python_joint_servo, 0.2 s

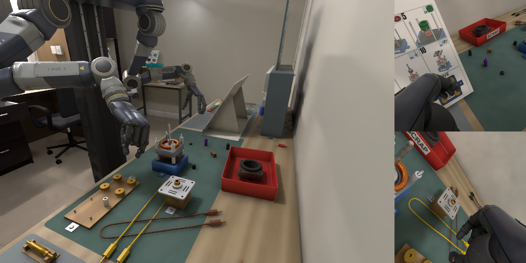R joints 70 48 -113 116 5 -75 39, 429 -212 935, 8 -34 -94, 97 23 0, 11, tips 15 28 124, 15 65 125, 6 44 73, -10 41 66, -22 40 59. L joints 10 -26 48 113 63 -87 -43, 242 306 903, 1 -43 -91, -100 -2 0, 95, tips 15 8 124, 21 -101 126, 4 -102 125, -13 -102 121, -28 -100 105. Torso joints 685. Base. Camera 855 -502 1202, -53 75 -39, 81 59 2
right.servo_j([1.228, 0.845, -1.977, 2.027, 0.085, -1.315, 0.677])
right.gripper.move(0.011)
right.move_thumb(0.015, 0.028, 0.124)
right.move_index(0.015, 0.065, 0.125)
right.move_middle(0.006, 0.044, 0.073)
right.move_ring(-0.010, 0.041, 0.066)
right.move_little(-0.022, 0.040, 0.059)
left.servo_j([0.169, -0.456, 0.838, 1.968, 1.093, -1.520, -0.749])
left.gripper.move(0.095)
left.move_thumb(0.015, 0.008, 0.124)
left.move_index(0.021, -0.101, 0.126)
left.move_middle(0.004, -0.102, 0.125)
left.move_ring(-0.013, -0.102, 0.121)
left.move_little(-0.028, -0.100, 0.105)
torso.move(0.685)
base.move(0.000, 0.000, 0.000)

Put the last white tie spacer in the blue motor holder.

right.servo_j([1.411, 0.940, -2.099, 1.990, 0.115, -1.081, 0.633])
right.gripper.move(0.012)
right.move_middle(0.006, 0.044, 0.074)
right.move_ring(-0.010, 0.041, 0.065)
right.move_little(-0.021, 0.039, 0.060)
left.servo_j([0.168, -0.455, 0.839, 1.970, 1.092, -1.521, -0.747])
left.move_little(-0.028, -0.101, 0.104)
